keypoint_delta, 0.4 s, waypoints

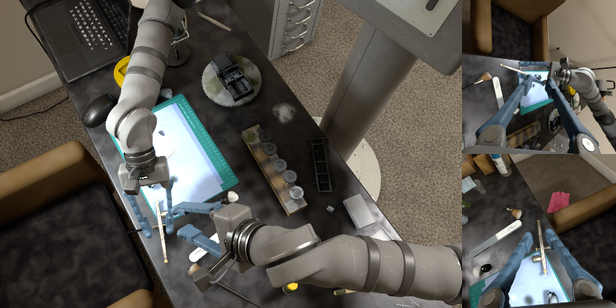R -164 899 204, 14 73 -67, -98 0 -20, 30. L -86 732 178, -68 64 35, -21 -63 75, 30. Camera 955, 0 92 39, 100 0 0

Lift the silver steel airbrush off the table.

R500539494500501500500501499 L500500500
